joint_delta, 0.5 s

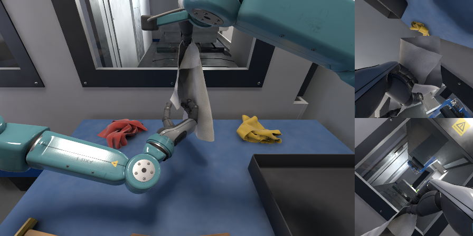R joints 119 17 -73 96 35 -86 69, 641 -21 393, 62 3 -79, 79 4 62, 0, tips 15 39 126, 21 48 125, 6 49 124. L joints 103 23 -112 114 -30 -71 17, 613 1 221, 95 17 26, -17 98 0, 26, tips 15 -26 124, 21 -67 125, 4 -67 125. Torso joints 199. Base. Head 0 36. Camera 203 0 468, 81 0 -58, 0 -100 0

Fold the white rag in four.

R500500500500500499500500t504534484i498481490m499491495 L500500500500500500500501t500500500i500499501m500500500
